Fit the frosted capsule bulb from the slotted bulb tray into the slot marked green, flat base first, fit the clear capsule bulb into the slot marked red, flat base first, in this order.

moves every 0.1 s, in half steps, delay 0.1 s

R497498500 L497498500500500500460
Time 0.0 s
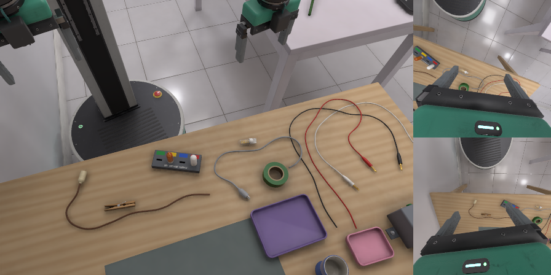C560 R428602340500600500587500549110e372485302 L534624377500600500587500550110e549567468

L490502493499508502460
L482508481499522504460
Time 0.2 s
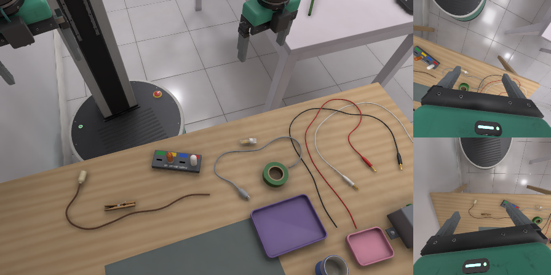C560 R428602339500600500587500549110e372484302 L534625376500600500588500548078e549567468

R496500502 L466518462497540508460
L452528444493558512468
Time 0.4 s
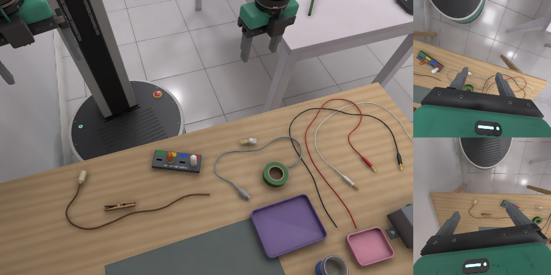C560 R428602340500600500587500549110e372484302 L531627372496600499594504535044e548569464

L444534432490570513500
L440538424487578513500
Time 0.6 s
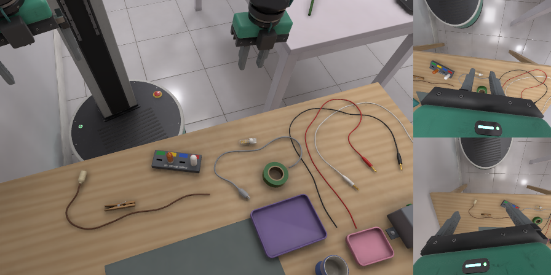C560 R428602340500600500587500549110e372485302 L525631365491600498599509510034e546572457

L437540421483582515500
L437540421481582515500
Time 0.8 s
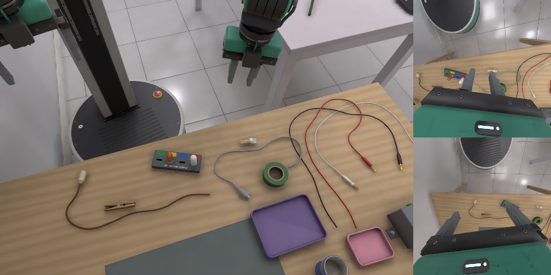C560 R428602339500600500587500549110e372485302 L518636356484599496596515478034e544574449

L435538423477580513500
L435538423476580512500
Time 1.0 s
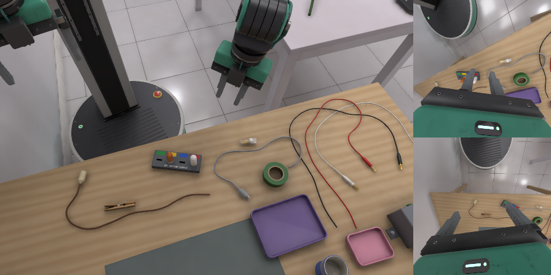C560 R428602339500600500587500549110e372485302 L511640348477597495584517449034e540577442

L437538421473580512500
L437538421469580511500
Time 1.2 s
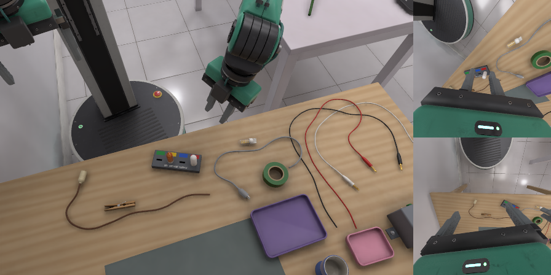C560 R428602340500600500587500549110e372484302 L505645339470595494564515425034e536579433

L443538429470572510500
L451536442474558508500
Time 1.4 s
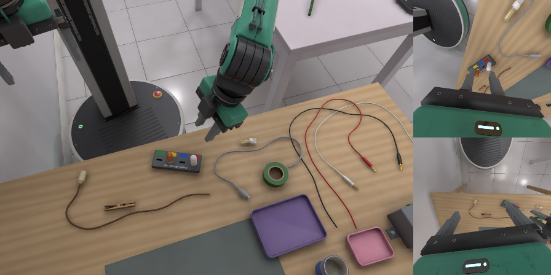C560 R428602339500600500587500549110e372484302 L498649331464593492540508409034e531580425

L466534462479538504500
L485534483489518502500
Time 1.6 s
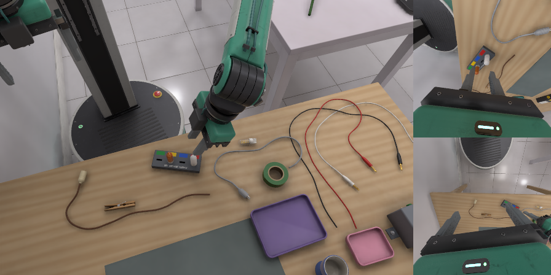C560 R428602339500600500587500549110e372484302 L494653326461592491525501403034e527582421

L496524499
L500510503
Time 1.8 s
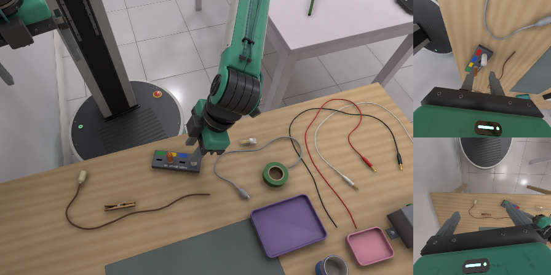C560 R428602339500600500587500549110e372484302 L494656325460591491523500403034e526583420

L500500503
hold
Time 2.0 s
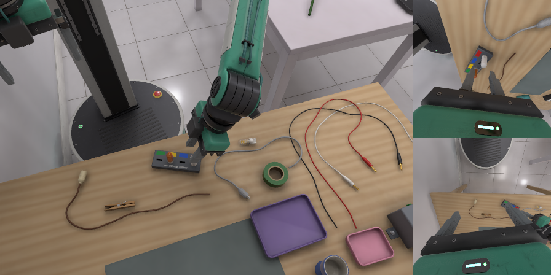C560 R428602340500600500587500549110e372484302 L494657325460591491523500403034e526583420

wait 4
L498496503
hold
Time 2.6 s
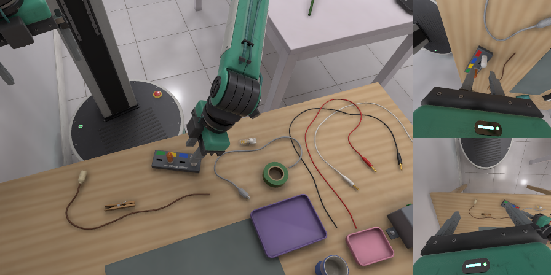C560 R428602339500600500587500549110e372485302 L494657325461591491523500403034e526583420

hold
L500500503
